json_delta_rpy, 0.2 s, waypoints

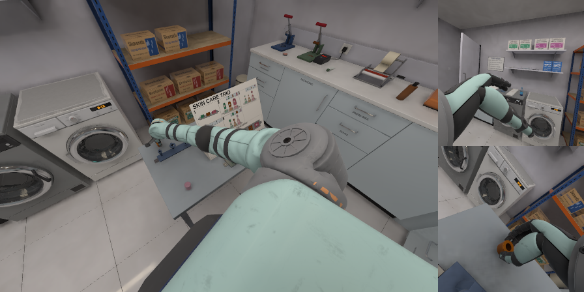R 645 -230 21, 0 0 -100, 99 -12 0, 19, tips 13 24 104, 20 56 105, 4 56 105. L 286 454 470, 65 -61 -46, -76 -51 -40, 81, tips 13 10 103, 18 -89 104, 3 -89 105. Base. Head -49 51. Camera 46 -55 656, 41 -47 -78, -75 -66 1

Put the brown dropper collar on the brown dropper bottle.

{"right": {"position": {"x": 0.3, "y": 0.4, "z": 18.4}, "rotation": {"roll": -0.1, "pitch": 0.1, "yaw": 1.0}, "grip": 0.05, "thumb": {"thumb_x": 1.7, "thumb_y": 19.3, "thumb_z": -6.4}, "index": {"index_x": -1.5, "index_y": -10.8, "index_z": -3.5}, "middle": {"middle_x": 0.0, "middle_y": -9.6, "middle_z": -3.7}}, "left": {"position": {"x": 0.0, "y": 0.0, "z": 0.2}, "rotation": {"roll": 0.1, "pitch": -0.1, "yaw": 0.0}}, "base": {"forward": 0.0, "left": 0.1, "turn_left": 0.0}, "head": {"pan": 0.1, "tilt": 0.0}}
